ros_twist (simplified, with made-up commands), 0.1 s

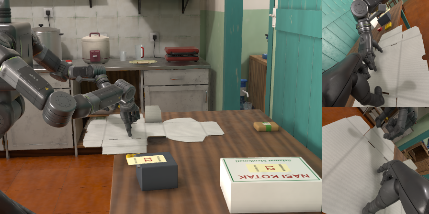R 482 -18 14, 15 1 -99, 1 100 1, 68, tips 13 -11 123, 13 101 124, 6 44 73, -10 41 65, -21 39 59. L 405 101 66, 16 -23 -96, -50 82 -28, 29, tips 16 -16 107, 16 -77 108, 6 -44 74, -10 -41 66, -21 -39 60. Base. Camera 505 -1778 543, 6 97 -24, 100 -7 -1

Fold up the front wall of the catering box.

right_twist: {linear: {x: 0.000, y: 0.000, z: 0.000}, angular: {x: 0.00, y: 0.00, z: 0.00}}
right_gripper: {position: 0.065}
right_thumb: {thumb_x: 0.000, thumb_y: 0.000, thumb_z: 0.000}
right_index: {index_x: 0.000, index_y: 0.000, index_z: 0.000}
right_middle: {middle_x: 0.000, middle_y: 0.000, middle_z: 0.000}
right_ring: {ring_x: 0.000, ring_y: 0.000, ring_z: 0.000}
right_little: {little_x: 0.000, little_y: 0.000, little_z: 0.000}
left_twist: {linear: {x: -0.190, y: -0.060, z: -0.072}, angular: {x: -0.13, y: -0.10, z: 0.68}}
left_gripper: {position: 0.029}
left_thumb: {thumb_x: 0.000, thumb_y: 0.000, thumb_z: 0.000}
left_index: {index_x: 0.000, index_y: 0.000, index_z: 0.000}
left_middle: {middle_x: 0.000, middle_y: 0.000, middle_z: 0.000}
left_ring: {ring_x: 0.000, ring_y: 0.000, ring_z: 0.000}
left_little: {little_x: 0.000, little_y: 0.000, little_z: 0.000}
cmd_vel: {linear: {x: 0.000, y: 0.000}, angular: {z: 0.00}}
